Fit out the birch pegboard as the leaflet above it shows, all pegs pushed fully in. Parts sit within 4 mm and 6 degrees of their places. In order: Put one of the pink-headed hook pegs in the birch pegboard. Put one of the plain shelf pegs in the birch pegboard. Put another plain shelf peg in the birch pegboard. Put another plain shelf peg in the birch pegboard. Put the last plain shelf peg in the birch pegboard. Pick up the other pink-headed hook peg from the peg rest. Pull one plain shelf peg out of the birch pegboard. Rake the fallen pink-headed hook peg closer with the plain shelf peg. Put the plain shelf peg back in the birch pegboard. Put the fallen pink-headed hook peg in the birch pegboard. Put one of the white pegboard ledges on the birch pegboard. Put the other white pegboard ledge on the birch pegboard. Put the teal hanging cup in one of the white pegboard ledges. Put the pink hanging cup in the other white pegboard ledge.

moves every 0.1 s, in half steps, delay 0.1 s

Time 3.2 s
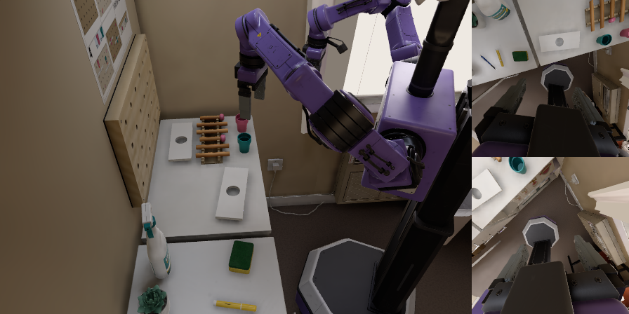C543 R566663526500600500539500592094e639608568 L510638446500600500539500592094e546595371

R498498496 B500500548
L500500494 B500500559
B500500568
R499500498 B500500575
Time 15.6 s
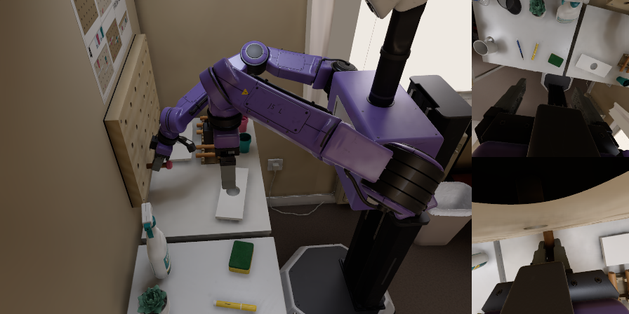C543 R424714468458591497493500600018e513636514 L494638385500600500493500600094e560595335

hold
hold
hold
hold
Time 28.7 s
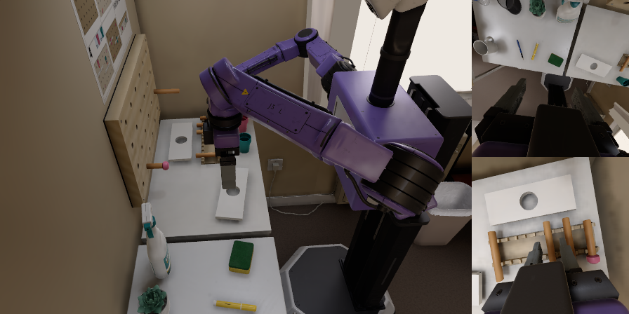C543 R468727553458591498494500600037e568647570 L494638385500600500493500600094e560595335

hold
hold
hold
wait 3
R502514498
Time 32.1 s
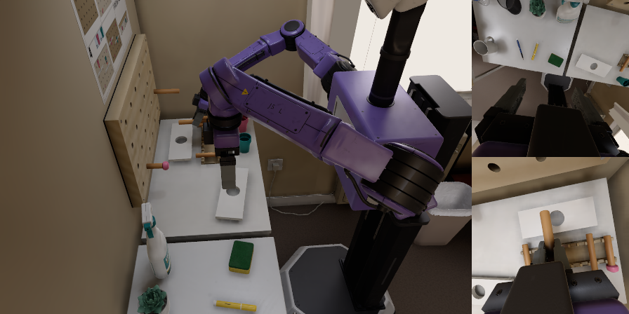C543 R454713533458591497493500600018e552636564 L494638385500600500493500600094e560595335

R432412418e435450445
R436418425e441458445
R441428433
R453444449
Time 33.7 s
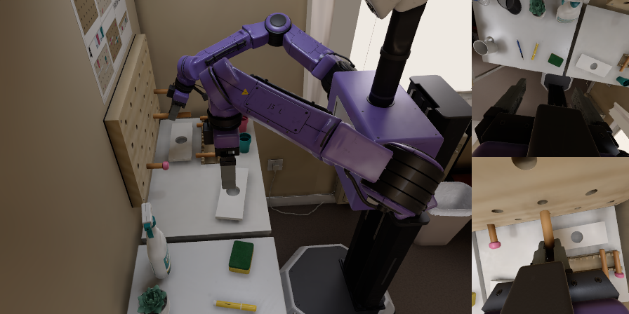C543 R436693514458591497493500600018e535624548 L494638385500600500493500600094e560595335

R474500497
R474500495
R476500497
R478498497
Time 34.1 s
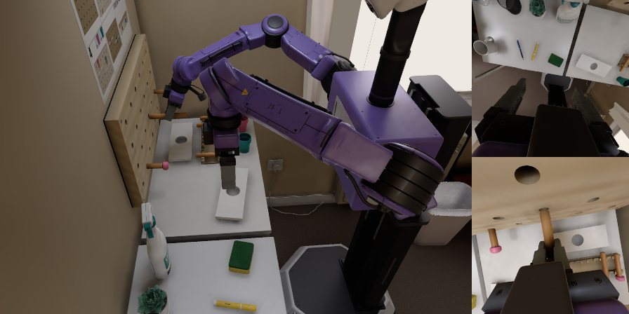C543 R432693514458591497493500600018e532625545 L494638385500600500493500600094e560595335

hold
R492500500
hold
hold
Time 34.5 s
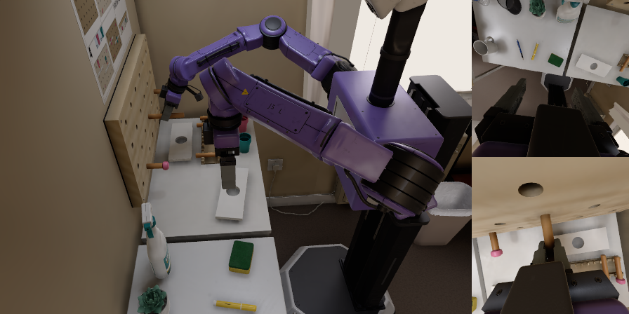C543 R430693514458591497493500600018e530625544 L494638385500600500493500600094e560595335

hold
R490500499500502500500
R478500499
R468500498
R464498496
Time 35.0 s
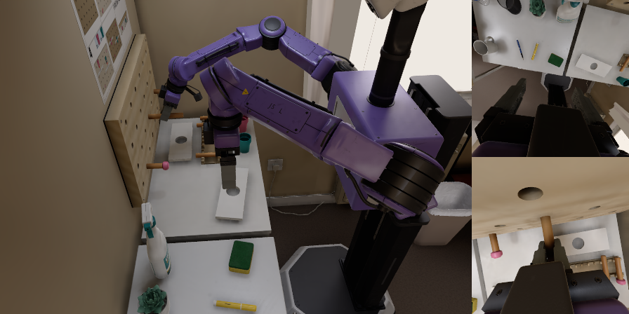C543 R428693514458591498494500600018e528626541 L494638385500600500493500600094e560595335

R468500496
R476500497
R486500499
hold
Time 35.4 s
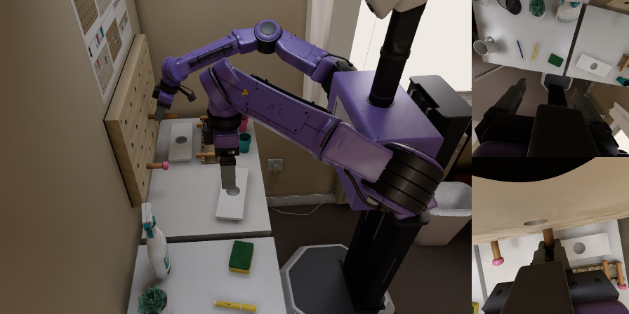C543 R423693513458591498494500600018e526627538 L494638385500600500493500600094e560595335

hold
hold
R494500500500500502519
hold
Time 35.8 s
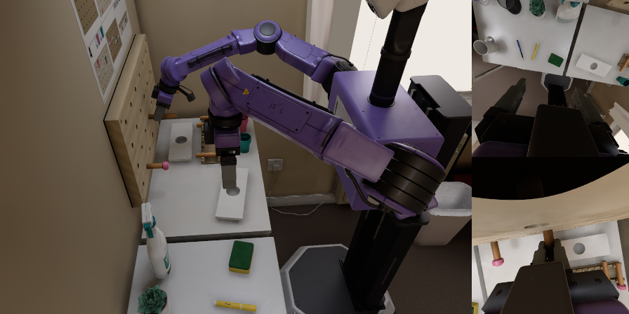C543 R423693513458591498494500600018e525627537 L494638385500600500493500600094e560595335

hold
hold
hold
hold
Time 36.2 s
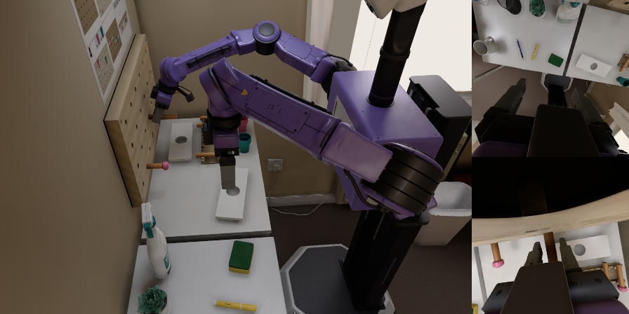C543 R422693513458591498494500600037e525627537 L494638385500600500493500600094e560595335

hold
hold
R504482500
R512464505e511490513
R525444517e527482529
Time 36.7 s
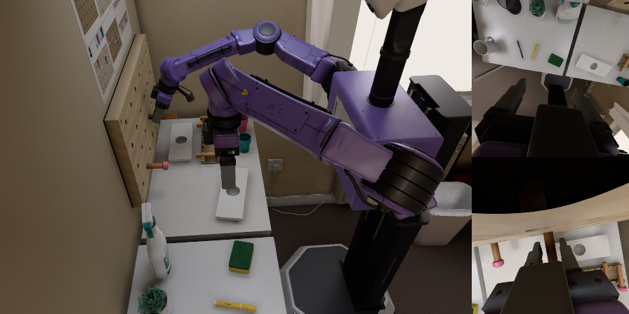C543 R422692513458591498494500600037e525627537 L494638385500600500493500600094e560595335

R540438534
R559454561
R574482584
R581520596
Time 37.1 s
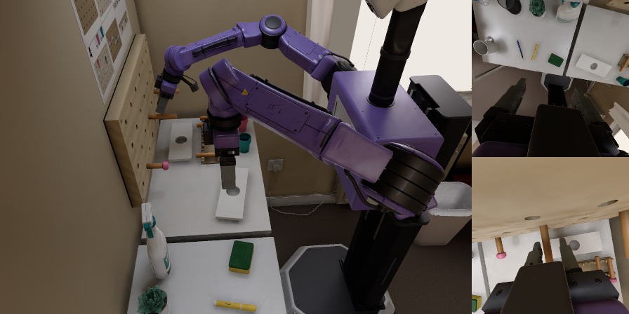C543 R430683519457590498494499600037e534623547 L494638385500600500493500600094e560595335

R581548598
R577570594e574550572
R572582588e573558564
R568592584
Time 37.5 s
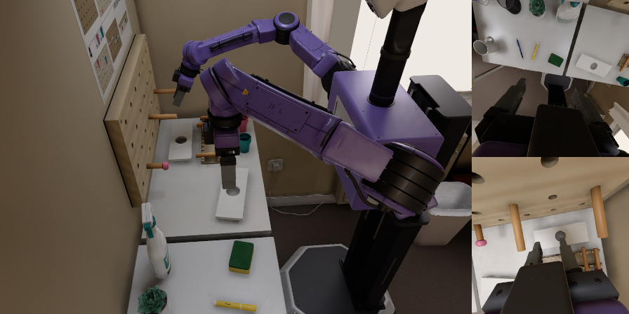C543 R441688533457590498494500600037e545627557 L494638385500600500493500600094e560595335

R566596582
R566598578
R564600575
R562602573
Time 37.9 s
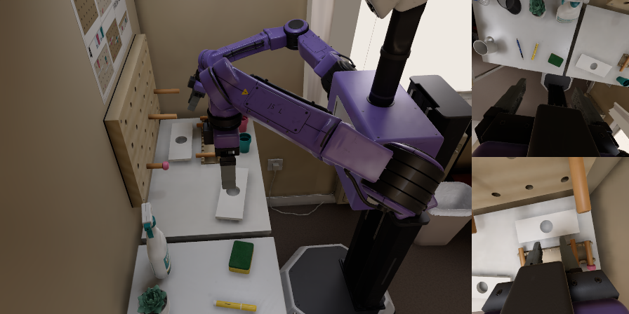C543 R452704547457590498494500600037e556637566 L494638385500600500493500600094e560595335

R560602571
R557594565
R551584559
R540566546
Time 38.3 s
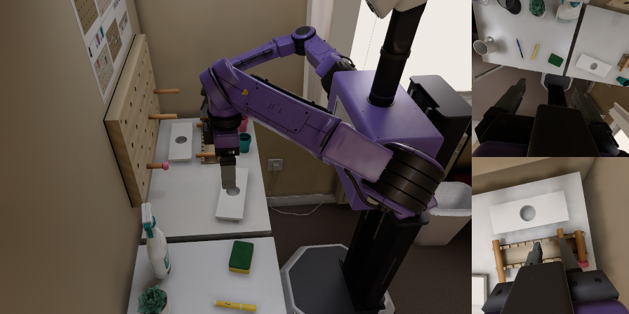C543 R463720558457590497494500600037e565645569 L494638385500600500493500600094e560595335

R528548534
R515526519
R508512508
hold
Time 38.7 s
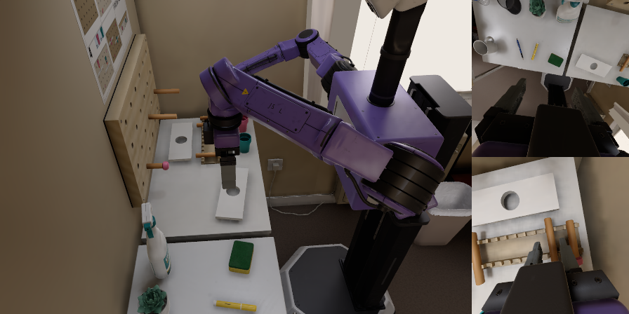C543 R468730565458590497494500600037e569648570 L494638385500600500493500600094e560595335

hold
hold
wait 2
R500514498
R500528496
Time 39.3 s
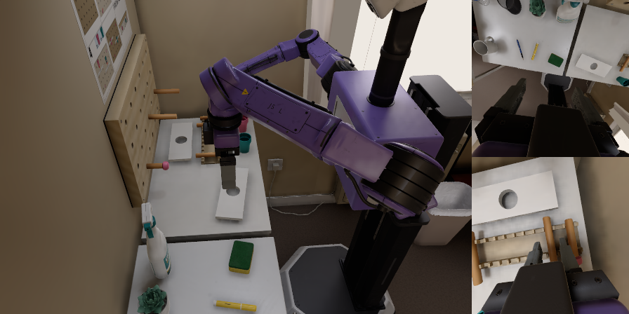C543 R468730565458590498494500600037e569648570 L494638385500600500493500600094e560595335

R500546496
R500552498
R500548500
R500538500
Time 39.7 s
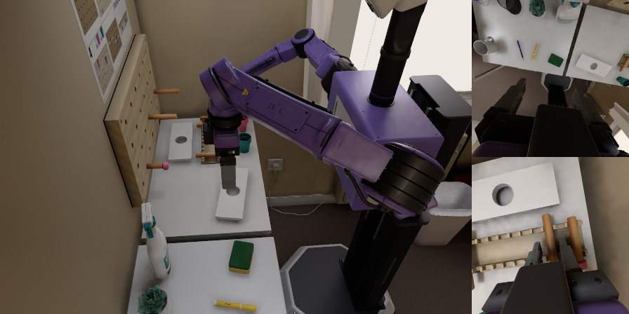C543 R468737565458591498494500600037e566647569 L494638385500600500493500600094e560595335

R500524500
hold
hold
hold
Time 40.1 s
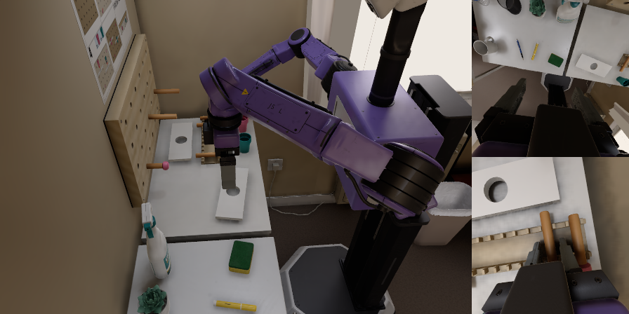C543 R468741565458591498494500600037e562646568 L494638385500600500493500600094e560595335

hold
R500498498500500498463
hold
hold
R500500500
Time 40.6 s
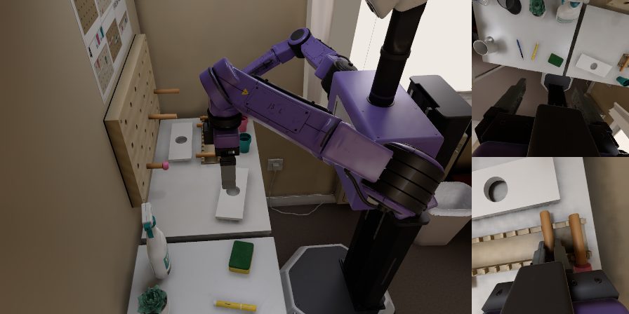C543 R468741565458591498494500600018e562646568 L494638385500600500493500600094e560595335

hold
hold
R500484500
R500466496
R495446474
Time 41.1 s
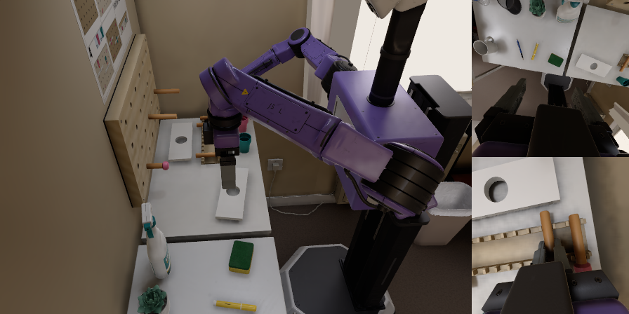C543 R468739564458591498494500600018e563646569 L494638385500600500493500600094e560595335

R491436447
R484430417
R481428399
R478428387e478484495
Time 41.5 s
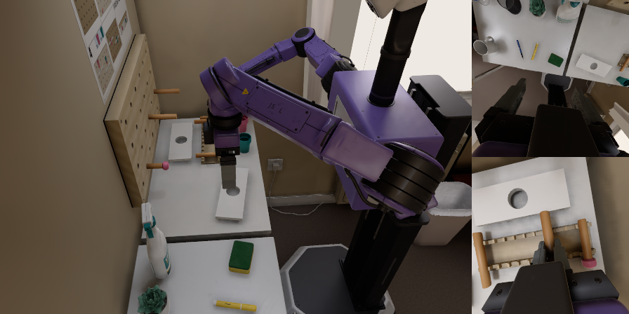C543 R466729554458591498494500600018e565645569 L494638385500600500493500600094e560595335

R478428381e467476488
R478430379
R476430377
R476432377
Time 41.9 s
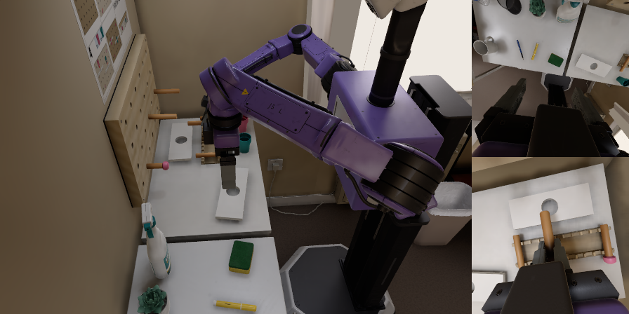C543 R462717534458591498494499600018e558640567 L494638385500600500493500600094e560595335

R476434377
R478434377
R478436377
R478436377e437448445
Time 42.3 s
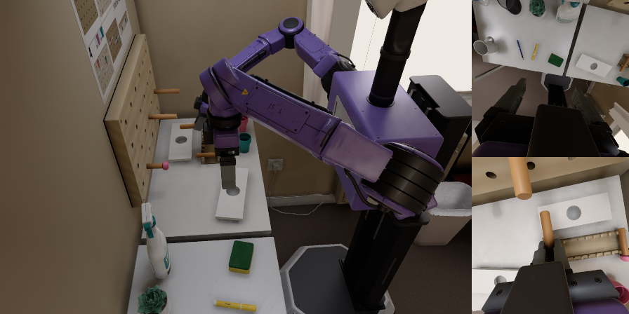C543 R458707516458591498494499600018e550633562 L494638385500600500493500600094e560595335

R476436377
R476436377
R476436377498500502500
R476434375e446454419
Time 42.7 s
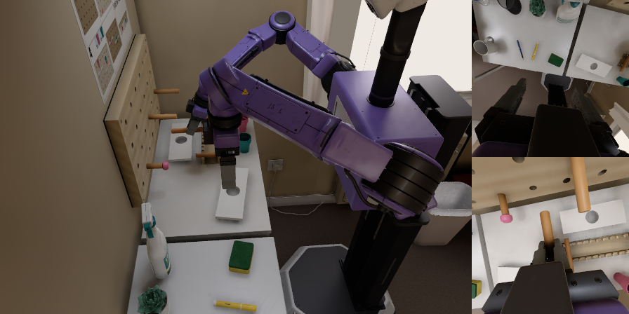C543 R454697496458591498494499600018e539624552 L494638385500600500493500600094e560595335

R474436377e448460415
R472436376e451464409
R470436376e455466404
R470436376e459472400
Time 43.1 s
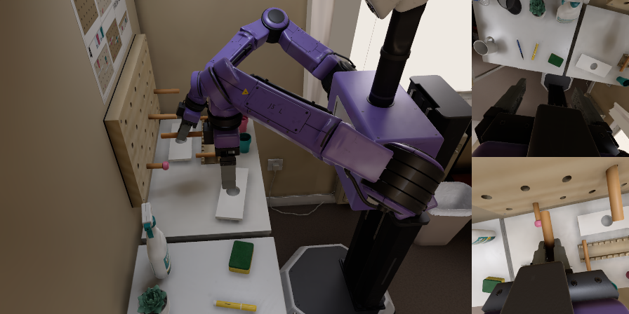C543 R449685473458591498494500600018e528615534 L494638385500600500493500600094e560595335

R468438378e463478398
R470442388e469486402
R471450402
R476460423
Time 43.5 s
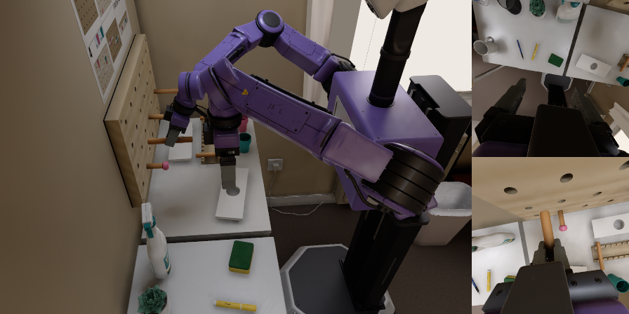C543 R444675454458591498494500600018e522612517 L494638385500600500493500600094e560595335

R483470445
R490482467
hold
hold
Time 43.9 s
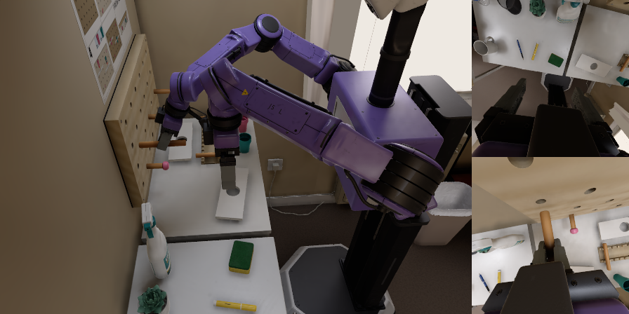C543 R441671447458591498494500600018e521612510 L494638385500600500493500600094e560595335

hold
hold
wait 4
R490500501500498500500
R480500501
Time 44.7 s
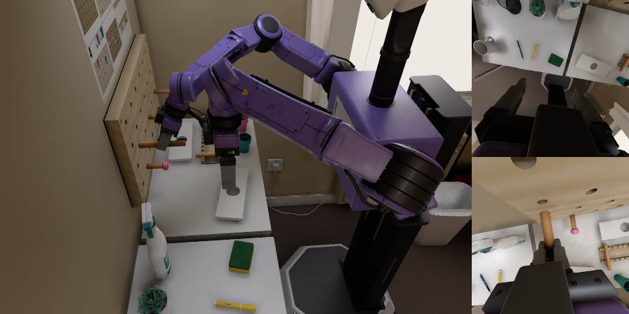C543 R441671447458591497494500600018e521612510 L494638385500600500493500600094e560595335

R472500499
R472500497
R474500497
R478500499
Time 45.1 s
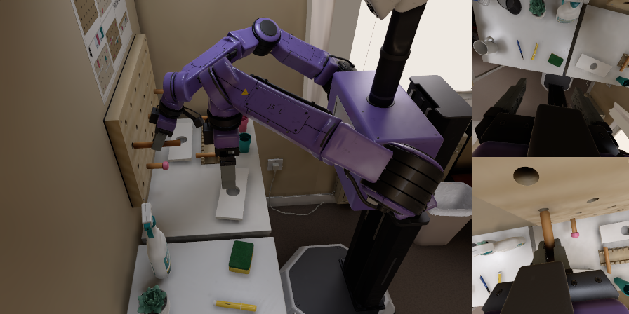C543 R437671447458591497493500600018e519613508 L494638385500600500493500600094e560595335

R484500499
hold
hold
hold
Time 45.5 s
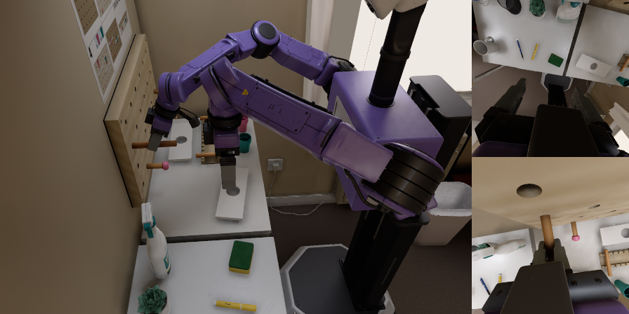C543 R434672446457590497493500600018e518615505 L494638385500600500493500600094e560595335

hold
R490498499
R478498499
R468498498
R466500498
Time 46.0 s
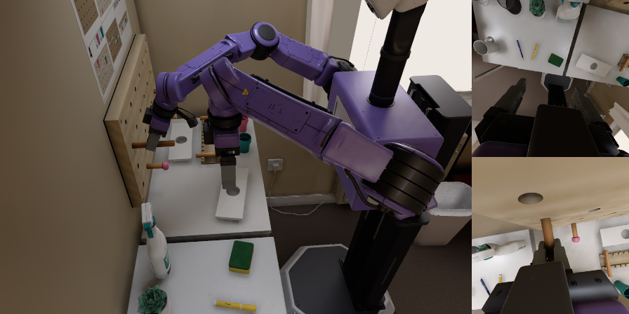C543 R431671446458591497493500600018e517616503 L494638385500600500493500600094e560595335

R468500498
R474500499
hold
hold
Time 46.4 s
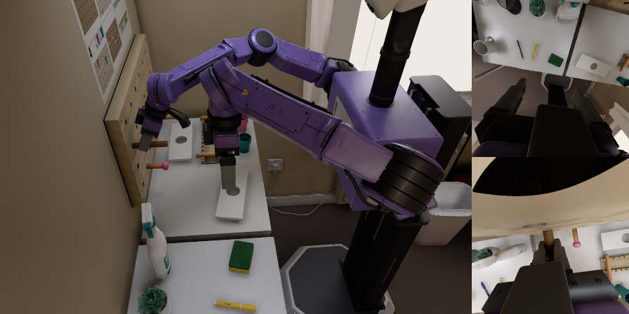C543 R427671446458591497493500600018e516619499 L494638385500600500493500600094e560595335

hold
hold
R494500500500500502519
hold
hold
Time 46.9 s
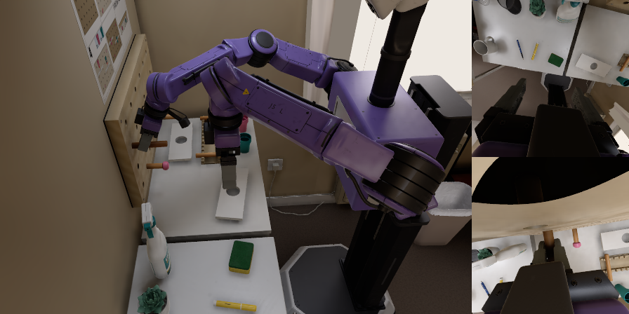C543 R427671446458591497493500600029e516619499 L494638385500600500493500600094e560595335

R500500500500500500500
hold
hold
hold
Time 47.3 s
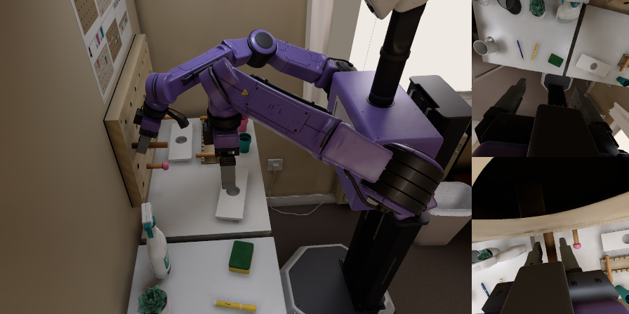C543 R426671446458591497493500600037e516619499 L494638385500600500493500600094e560595335

hold
R504484500e500498504
R510466505e503490510
R523446519
R534440540
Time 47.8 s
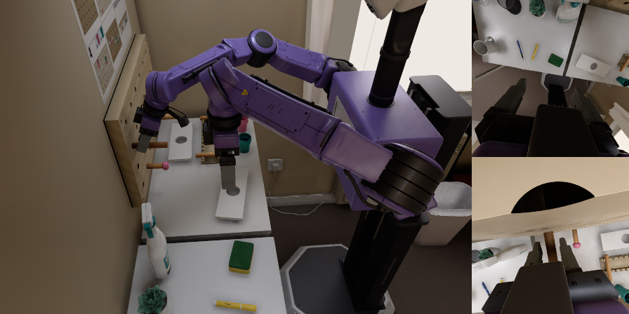C543 R427669446458591497493500600037e516619500 L493638385500600500493500600094e560595335

R550458569
R561488591e538466614
R567526604e541482626
R567554606e540500622
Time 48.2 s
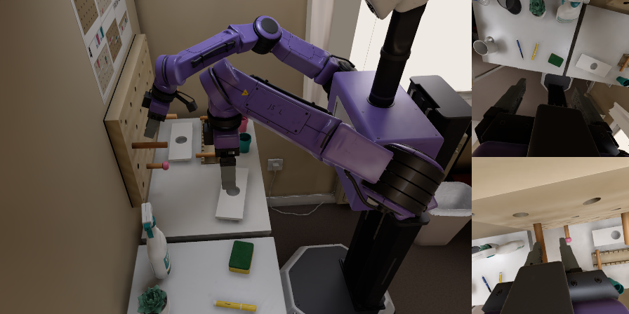C543 R434662455457590497493500600037e521612512 L494638385500600500493500600094e560595335

R561576599e540512612
R559590593e537524600
R556596587e537530592
R556600585e536538584
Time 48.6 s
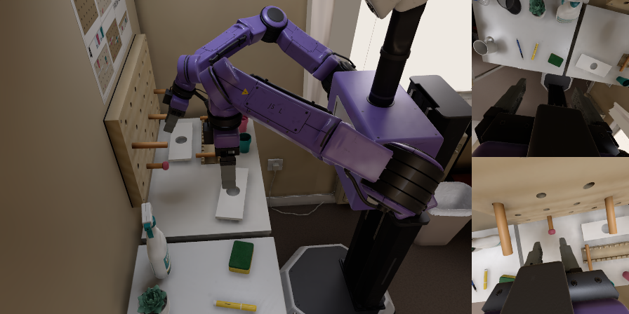C543 R444672471457590497493500600037e528613531 L494638385500600500493500600094e560595335

R554602583e536542578
R552604581e536546572
R550606577e537546564
R548606575e539548560
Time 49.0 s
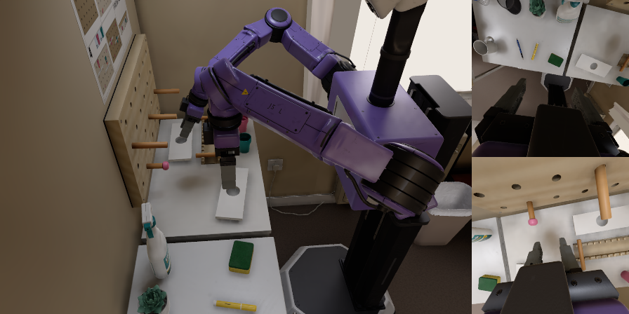C543 R453689485457590497493500600037e534619545 L494638385500600500493500600094e560595335

R548606575e541554558
R548608575e541558554
R548608575e543556550
R548608573e544552544
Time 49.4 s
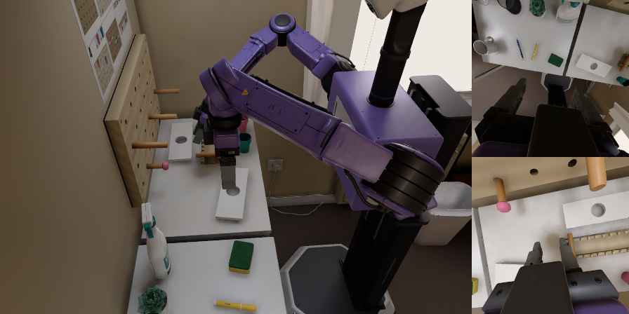C543 R461707498458591497493500600037e541628555 L494638385500600500493500600094e560595335

R545598566e542550538
R539588558502502500500
R530568546
R520550533
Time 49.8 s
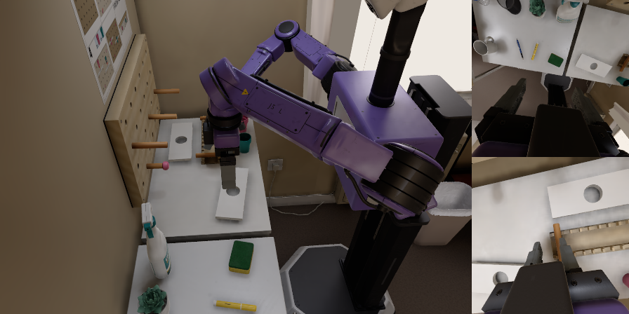C543 R469724509458591497493500600037e548637561 L494638385500600500493500600094e560595335

R513530519500500500500
hold
R502504502
hold
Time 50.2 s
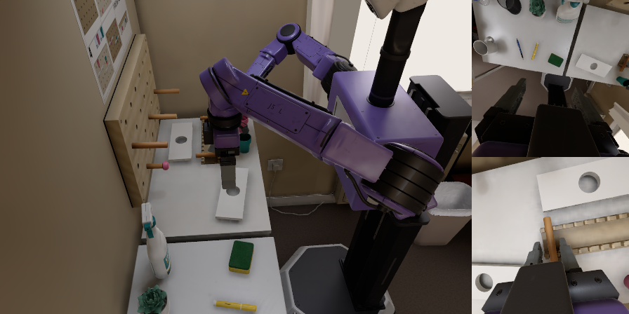C543 R472730513458591497494500600037e550639563 L494638385500600500493500600094e560595335

hold
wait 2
R500512500
R502528498
R502544498
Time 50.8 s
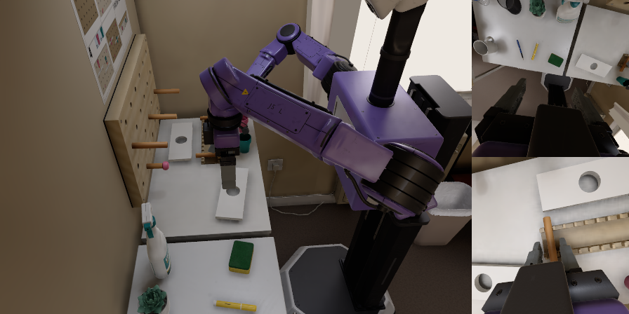C543 R472731513458591497494500600037e550639563 L494638385500600500493500600094e560595335

R500550498
R500548500
R500538500
R502524500
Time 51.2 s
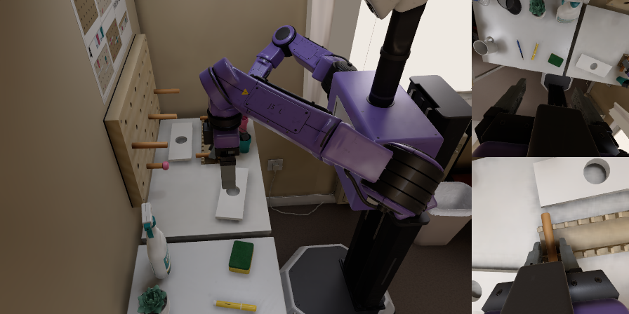C543 R472740513458591497494500600037e545641560 L494638385500600500493500600094e560595335

hold
hold
hold
R500500500500500500463
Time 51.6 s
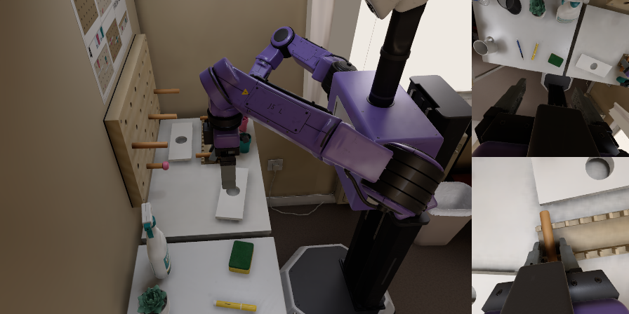C543 R472741513458591497494500600037e545641560 L494638385500600500493500600094e560595335

hold
hold
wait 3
R500484500
R498464498
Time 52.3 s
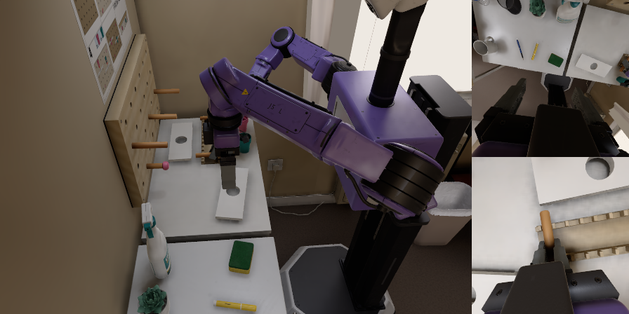C543 R472741513458591497494500600018e545641560 L494638385500600500493500600094e560595335

R488440491
R479420485
R463402474e496472494
R454390468
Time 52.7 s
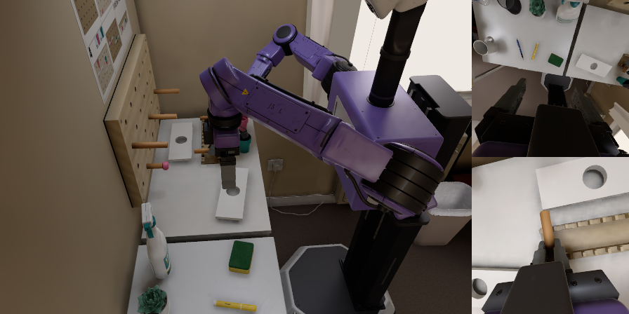C543 R470731512457590497494500600018e547638561 L494638385500600500493500600094e560595335

R446386463
R444382461
R442382461
R442380459
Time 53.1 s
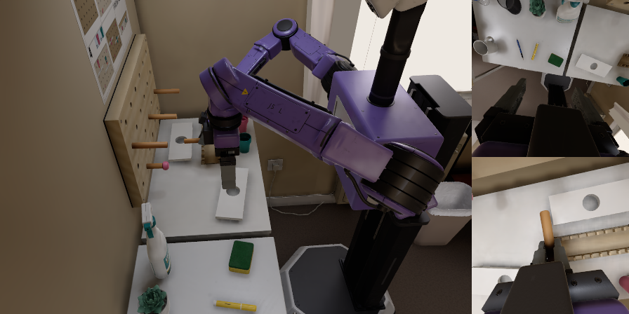C543 R461713506458591497494500600018e543630557 L494638385500600500493500600094e560595335

R442382461e470454460
R440382459e470456456
R440384459e468460452
R438386459e469460448
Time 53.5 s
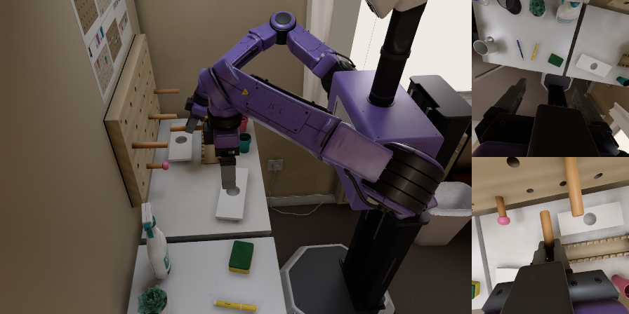C543 R452696500458591498494500600018e539624552 L494638385500600500493500600094e560595335

R442396463
R448410467
R457430476
R467448482
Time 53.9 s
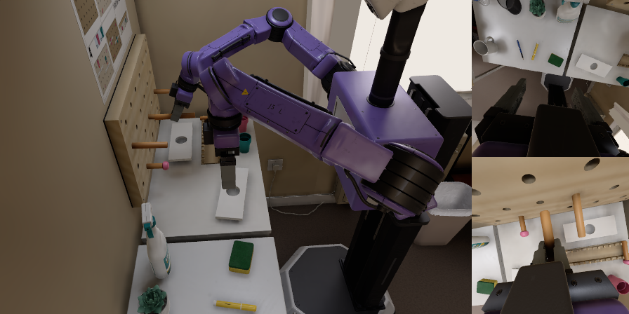C543 R442678494458591498494500600018e534618543 L494638385500600500493500600094e560595335

R480470491
hold
hold
hold
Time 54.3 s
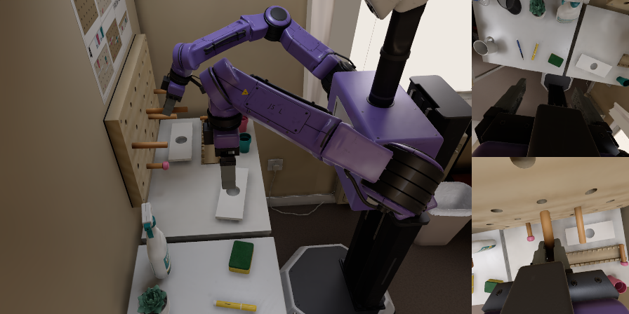C543 R438671492458591498494500600018e532615539 L494638385500600500493500600094e560595335

hold
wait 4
R490500497
R480500497
R474500495
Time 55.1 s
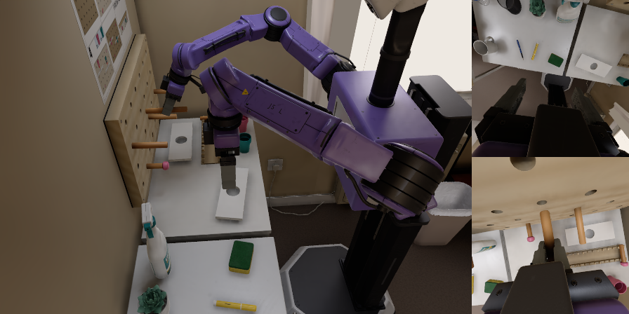C543 R437671492458591497494500600018e531615539 L494638385500600500493500600094e560595335

R474500497
R476500497
R478498497
R484498499
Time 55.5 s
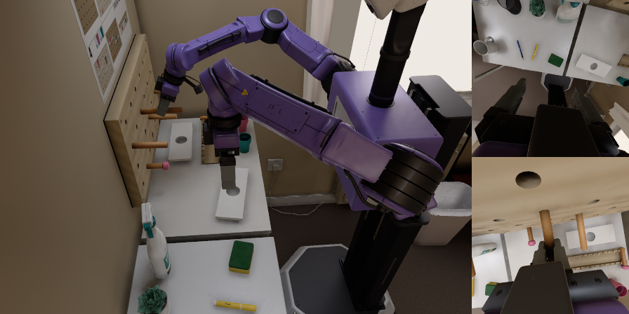C543 R433671491458591498494500600018e529616536 L494638385500600500493500600094e560595335

hold
R496500500
hold
hold
R490500499
